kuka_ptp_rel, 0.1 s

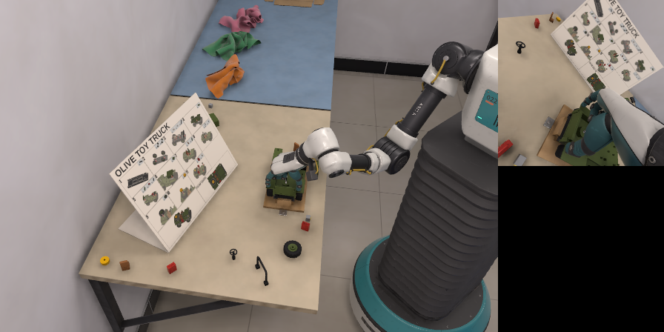R joints 31 2 93 -27 -97 36, 532 -329 874, -8 -5 -100, 67 -74 -2, 53, tips 15 0 124, 15 94 125, 6 43 71, -10 41 60, -22 41 55. Torso joints 310. Base. Camera 1174 362 1877, -43 -58 -70, -80 60 -1

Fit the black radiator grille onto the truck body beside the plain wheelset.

PTP_REL {A1 0.63, A2 0.01, A3 0.50, A4 -0.06, A5 -0.99, A6 -0.55}
GRIP(51.0)
SET_ring({ring_x 0.0, ring_y -0.5, ring_z 4.9})
SET_little({little_x 0.0, little_y -0.5, little_z -0.9})
